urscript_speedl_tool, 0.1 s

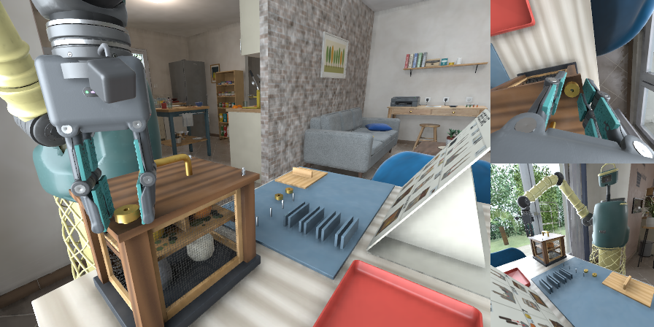R -138 113 236, 0 100 -1, -94 0 -34, 33. Base. Camera 328, -1 29 96, 100 3 0

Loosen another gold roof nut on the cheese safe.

speedl(in_tool([0.002, -0.004, -0.001, -0.04, -0.02, 2.07]), a=5)
rq_move(181)
set_base([0.000, 0.000, 0.00])
